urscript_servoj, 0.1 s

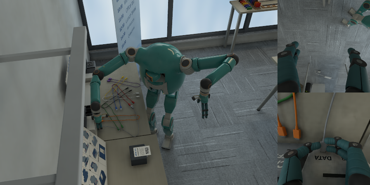R joints 82 55 -64 68 79 -82 -6, 601 -294 780, 1 -3 -100, 80 61 -1, 9, tips 0 -15 130, 12 9 131, -12 13 131. L joints 83 122 -60 126 -68 82 -122, 331 423 995, 1 1 -100, -86 -51 -1, 126, tips 0 75 145, 12 -74 147, -12 -74 147. Torso joints 430. Base. Camera 1586 554 2312, -65 -32 -69, -40 92 -5
servoj([1.4326, 0.9542, -1.1162, 1.1922, 1.3830, -1.4275, -0.1109]) # right
rq_move(237) # right
set_thumb([0.000, -0.015, 0.130]) # right
set_index([0.012, 0.009, 0.131]) # right
set_middle([-0.012, 0.013, 0.131]) # right
servoj([1.4489, 2.1293, -1.0400, 2.1988, -1.1893, 1.4333, -2.1226]) # left
rq_move(0) # left
set_thumb([0.000, 0.075, 0.145]) # left
set_index([0.012, -0.074, 0.147]) # left
set_middle([-0.012, -0.074, 0.147]) # left
set_torso([0.430])
set_base([0.000, 0.000, 0.0000])

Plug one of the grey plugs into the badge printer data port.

servoj([1.4342, 0.9544, -1.1137, 1.1617, 1.3819, -1.4256, -0.1353]) # right
rq_move(255) # right
set_thumb([0.000, -0.003, 0.123]) # right
set_index([0.012, -0.001, 0.126]) # right
set_middle([-0.012, 0.002, 0.125]) # right
servoj([1.4492, 2.1250, -1.0377, 2.1987, -1.1906, 1.4363, -2.1178]) # left
set_base([0.000, 0.000, -0.0006])
